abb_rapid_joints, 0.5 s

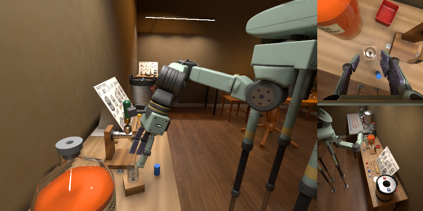R joints 62 99 -85 128 -99 78 63, 691 27 117, 37 4 -93, 9 -100 -1, 56. Torso joints 612. Base. Camera 737 431 403, -24 -93 -29, -97 24 3
MoveAbsJ [62.2,99.0,-85.0,128.1,-99.2,77.7,63.4], vmax, fine, tool0;
g_MoveTo 56.2;
Set_torso [611.7];
Set_base [0.0,0.0,0.0];

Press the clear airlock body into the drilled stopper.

MoveAbsJ [59.9,96.4,-90.9,125.7,-105.1,75.2,63.8], vmax, fine, tool0;
